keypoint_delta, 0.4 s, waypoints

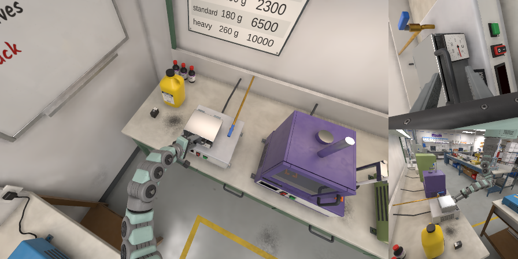R 5 762 339, 55 61 57, -27 78 -57, 46. Camera 945, 0 88 47, 100 0 0

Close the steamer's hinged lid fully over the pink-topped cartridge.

R471473441499499499499499499
